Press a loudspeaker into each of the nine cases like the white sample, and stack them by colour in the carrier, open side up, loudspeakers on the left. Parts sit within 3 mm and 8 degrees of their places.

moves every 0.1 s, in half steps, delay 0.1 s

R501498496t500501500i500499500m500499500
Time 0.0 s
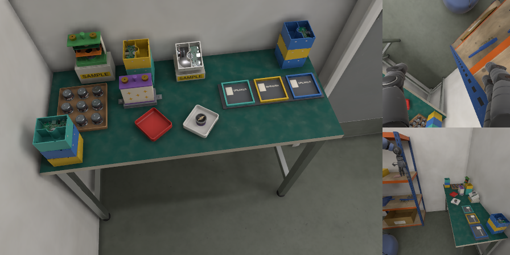C559 R499649248501600499435500424153t500408677i515590678m485590678e612561235

R503502495t500509500i500491500m500491500
R509506490t500512500i500488500m500488500
R519516482t500511499i500489499m500489499
R531526472t500508499i500490499m500490499
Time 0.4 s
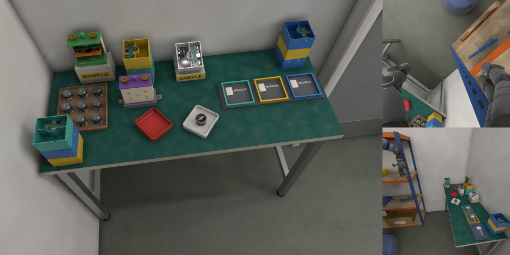C559 R500651248501600499434500424139t500419677i515579679m485579679e613562236

R543538467t500506500i500489500m500489500
R549548466500498500500t500506500i500495500m500495500e547522538
R551562475500492500500t500506500i500495500m500495500e546526542
R552576490500486500500t500500501i500497500m500497500e544534547
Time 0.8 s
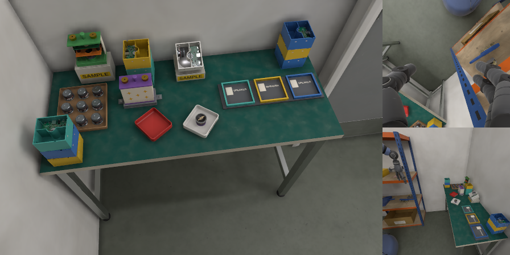C559 R509660242500600500435500424120t500427677i515569678m485569678e621565242

R552590508498480500500t500510502i500487501m500487501e539562577
R552602525498474500500t500503500i500499500m500499500e537576589
R551610535498472500500t500501499i500499500m500499500e537572579
R553610535500470500500t500498498i500505499m500505499e537560562
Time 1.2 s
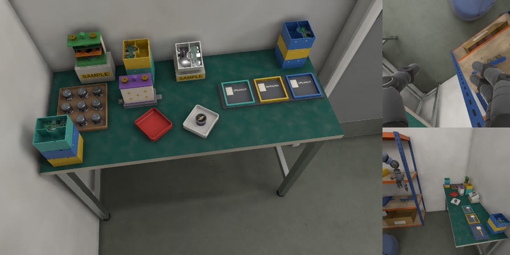C559 R520681245500600499448500414107t500433678i515563679m485563679e630576256

R552608533500470500500t500500499e537558554
R552608533502470500500i500502500m500502500e535560551
R550604532500472500500e532578563
R544592531500476500500e530584565
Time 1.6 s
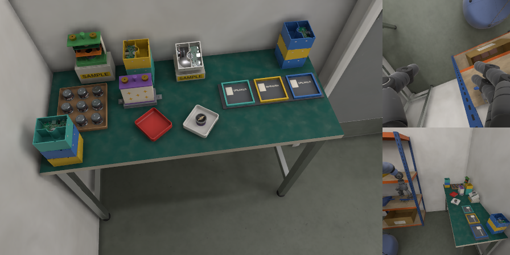C559 R531704253501600499468500405112t500432676i515566678m485566678e637588267

R533572524502482500500
R523546514502486500500
R514520503
R504506499
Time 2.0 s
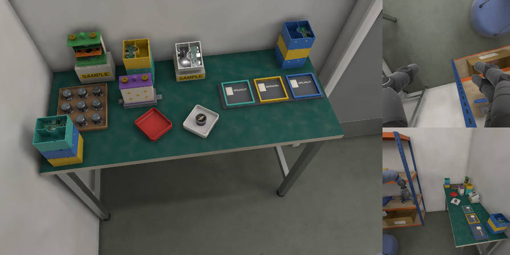C559 R538718258500600499481499402112t500432676i515566678m485566678e641601277

hold
hold
R500496498
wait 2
R501494496
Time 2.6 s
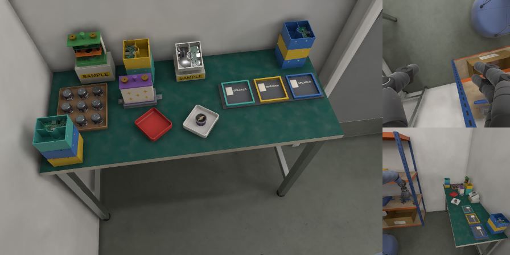C559 R538719259500600499481499402112t500432676i515566678m485566678e642601277

hold
R499494496
R499496496
hold
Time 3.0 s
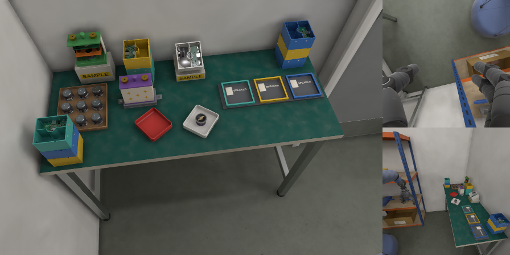C559 R538718258500600499481499402112t500432676i515566678m485566678e642601277

hold
R500492498
R500484498e501490502
R500472498e501478502
R501462496e501468502
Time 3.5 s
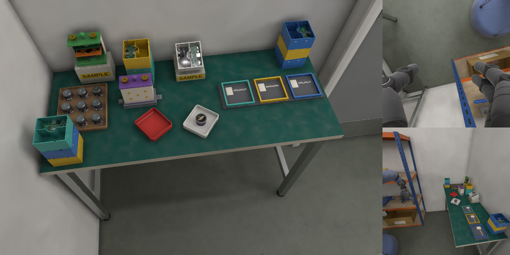C559 R538717258500600499481499402112t500432676i515566678m485566678e642600277

R501456496e503464503
R500446498e504458501
R499444498e504458501
R499450496e501462502
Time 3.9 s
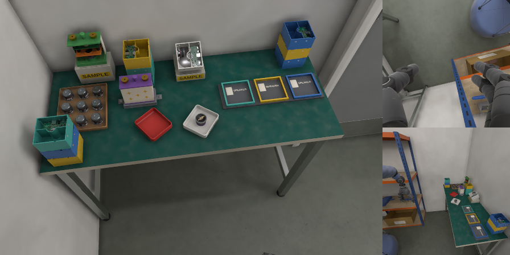C559 R538708258500600499481499402112t500432676i515566678m485566678e642591277

R501456496e501464504
R500456498e501462504
R500454498e501460502
R501452496e501460502
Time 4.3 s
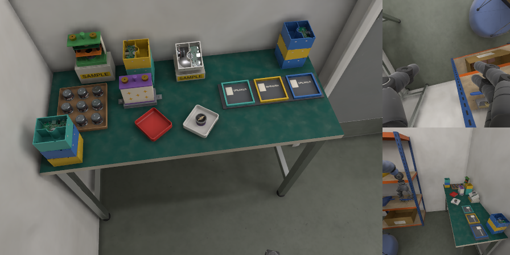C559 R538698258500600499481499402112t500432676i515566678m485566678e642582277

R501452496e501460502
R500452498e501460502
R499452498e501460502
R499456496e501462504
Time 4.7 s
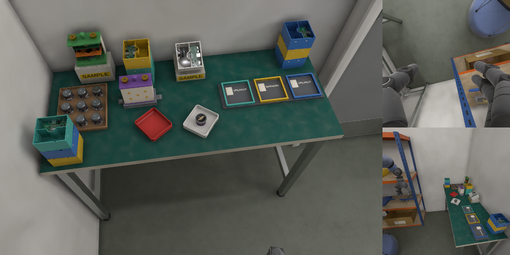C559 R538689258500600499481499402112t500432676i515566678m485566678e642572277

R501454496e501462502
R501456496e503464503
R500456498e503464503
R500456498e501464504
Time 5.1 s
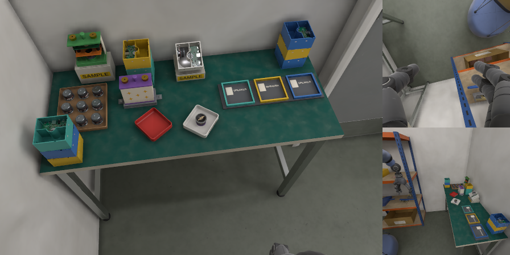C559 R538679258500600499481499402112t500432676i515566678m485566678e642563276

R500454498e501462504
R499454496e501460504
R499452496e501460502
R501456496e501462502
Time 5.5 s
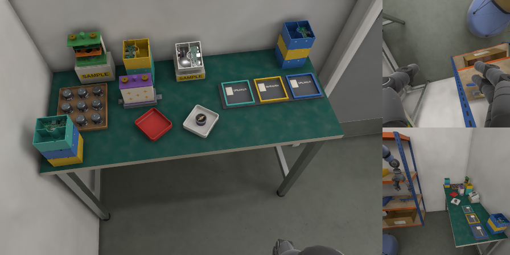C559 R538670258500600499481499402112t500432676i515566678m485566678e642554277

R501462496e501466504
R501474496e501474506
R500484498e501488506
hold
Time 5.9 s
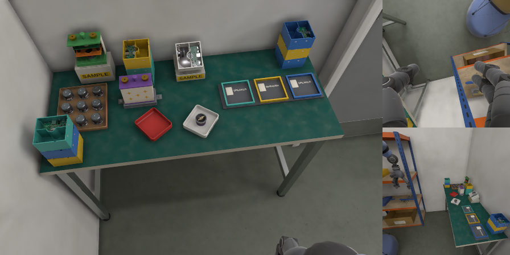C559 R538663258500600499481499402112t500432676i515566678m485566678e642546277

hold
hold
hold
R499496496
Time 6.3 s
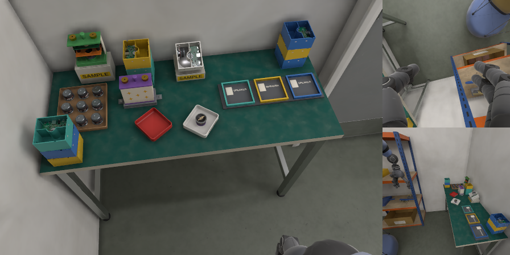C559 R538663258500600499481499402112t500432676i515566678m485566678e642545277

R499494496
R499488496e501494502
R501476496e503484503
R501466496e503474503
R501458496e503466503
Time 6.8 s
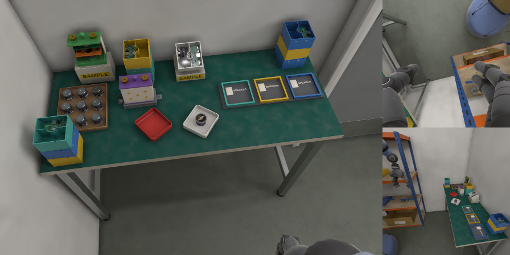C559 R538660258500600499481499402112t500432676i515566678m485566678e642543277

R499448498e504460501
R499442498e504458501
R501446496e504460501
R501452496e503462503
